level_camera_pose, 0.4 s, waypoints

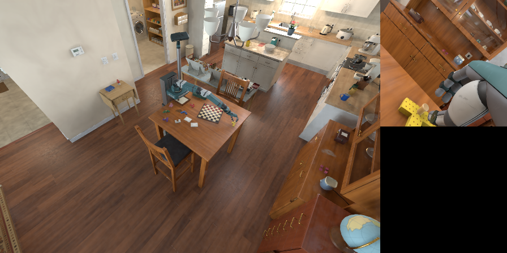R 580 1471 1385, 27 95 -16, 82 -31 -49, 26, tips 15 26 124, 24 67 125, 6 67 125. Base. Camera 1535, 1 76 66, 100 -1 0
R645868596527595484582469451026t500500500i500500500m500500500 B500500500

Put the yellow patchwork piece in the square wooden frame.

R647871597531594483581465453019t500504499i500498500m500498499
